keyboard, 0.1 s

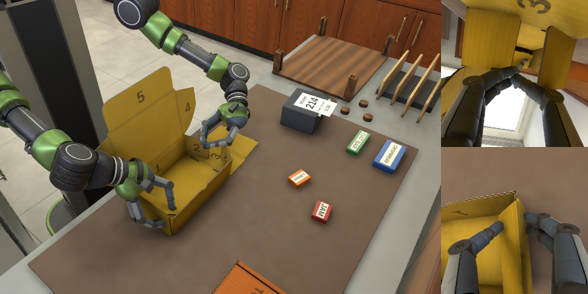R -132 670 486, 51 84 -18, -58 18 -79, 30, tips 0 -25 144, 12 22 145, -12 24 145. L -33 640 693, -59 26 -76, 81 16 -57, 0, tips 0 3 142, 12 -7 145, -12 -11 147. Base. Camera 733, 0 68 73, 100 0 0

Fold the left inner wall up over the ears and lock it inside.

R> f1 s1 l1 x17 thumb 0 1 0 index 0 -2 0 middle 0 -2 0 L> z6
